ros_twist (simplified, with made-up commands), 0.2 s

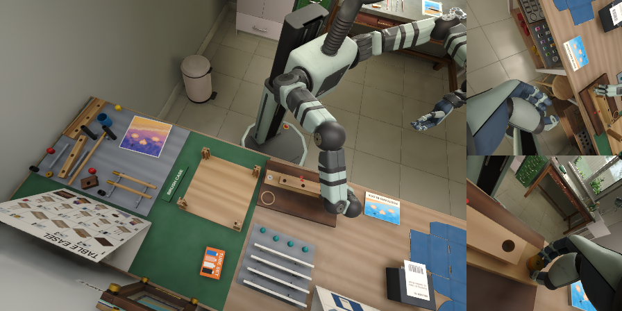R 506 -228 44, 0 0 -100, -33 94 0, 16, tips 13 25 104, 20 57 106, 5 50 104, -8 34 50. L 475 141 244, -32 -91 -27, -39 -14 91, 20, tips 12 -23 105, 18 -55 105, 3 -55 105, -10 -56 102. Base. Camera 439 -750 962, -33 26 -91, 57 82 3

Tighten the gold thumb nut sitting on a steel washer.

right_twist: {linear: {x: -0.003, y: 0.000, z: 0.002}, angular: {x: 0.00, y: 0.00, z: 0.00}}
right_gripper: {position: 0.002}
right_thumb: {thumb_x: -0.013, thumb_y: -0.044, thumb_z: 0.015}
right_index: {index_x: 0.002, index_y: 0.045, index_z: 0.015}
right_middle: {middle_x: 0.000, middle_y: 0.002, middle_z: -0.006}
right_ring: {ring_x: 0.000, ring_y: 0.000, ring_z: 0.007}
left_twist: {linear: {x: -0.002, y: 0.000, z: 0.001}, angular: {x: 0.00, y: 0.00, z: 0.00}}
left_gripper: {position: 0.019}
left_thumb: {thumb_x: 0.000, thumb_y: 0.000, thumb_z: 0.000}
left_index: {index_x: 0.000, index_y: 0.000, index_z: 0.000}
left_middle: {middle_x: 0.000, middle_y: 0.000, middle_z: 0.000}
left_ring: {ring_x: 0.000, ring_y: 0.000, ring_z: 0.000}
cmd_vel: {linear: {x: 0.000, y: 0.000}, angular: {z: 0.00}}
